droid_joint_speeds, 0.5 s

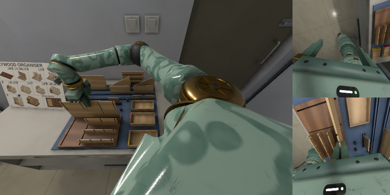R joints 96 40 -91 91 -125 106 -12, 529 -218 157, 0 -1 -100, 49 -87 1, 4. L joints 142 48 -110 112 160 -113 97, 402 219 361, 0 0 -100, 0 -100 0, 110. Torso joints 326. Base. Head -62 46. Camera 109 -71 543, 33 -61 -72, -88 -48 0

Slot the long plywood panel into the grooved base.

[-0.01, 0.00, -0.01, -0.01, 0.00, -0.01, -0.02, 1.00, 0.00, 0.00, 0.00, 0.00, 0.00, 0.00, 0.00, 0.00, 0.000, 0.000, 0.000, 0.000, 0.00, 0.00]
